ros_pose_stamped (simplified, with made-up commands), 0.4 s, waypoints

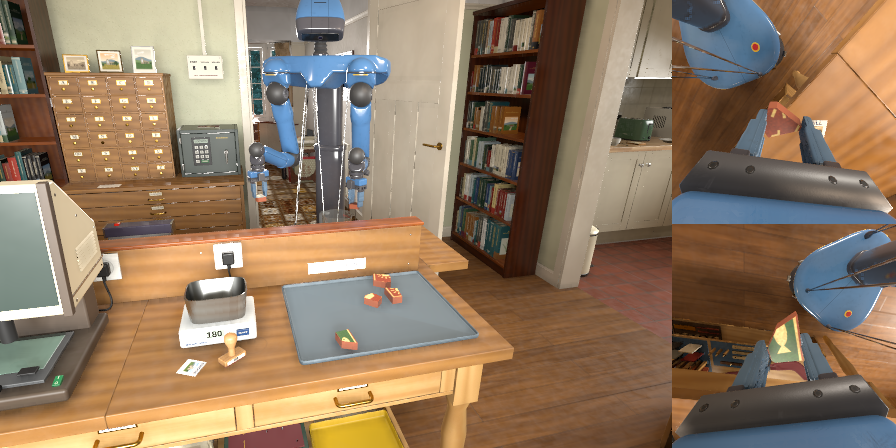R 267 -251 96, 0 0 -100, -76 65 0, 46. L 266 248 96, 0 0 -100, 51 86 0, 46. Base. Camera 2034 687 642, -90 -27 -34, -29 96 0
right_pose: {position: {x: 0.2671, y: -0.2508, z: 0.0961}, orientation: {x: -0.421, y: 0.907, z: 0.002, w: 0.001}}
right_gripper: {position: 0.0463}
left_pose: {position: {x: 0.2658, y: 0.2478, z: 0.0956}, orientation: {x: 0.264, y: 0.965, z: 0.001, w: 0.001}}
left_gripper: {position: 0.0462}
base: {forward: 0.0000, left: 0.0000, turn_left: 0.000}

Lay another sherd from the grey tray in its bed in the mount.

right_pose: {position: {x: 0.2667, y: -0.2498, z: 0.0968}, orientation: {x: -0.421, y: 0.907, z: 0.001, w: 0.001}}
right_gripper: {position: 0.0365}
left_pose: {position: {x: 0.2655, y: 0.2486, z: 0.0956}, orientation: {x: 0.264, y: 0.965, z: 0.000, w: 0.001}}
left_gripper: {position: 0.0367}
base: {forward: 0.0698, left: -0.0654, turn_left: 0.016}
